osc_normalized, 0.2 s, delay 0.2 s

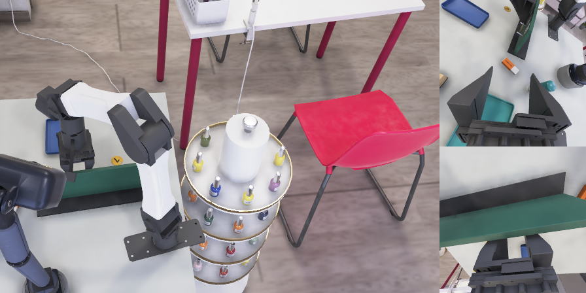R 257 -132 863, -10 1 -99, 11 99 0, 31. L 276 101 901, -5 -83 -56, -98 -6 18, 75. Camera -519 -63 2046, 52 -30 -80, -35 -93 13

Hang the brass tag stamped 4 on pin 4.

[0.036, -0.005, 0.003, -0.001, 0.006, 0.011, 0.26, 0.000, 0.000, 0.000, 0.000, 0.000, 0.000, -1.00]
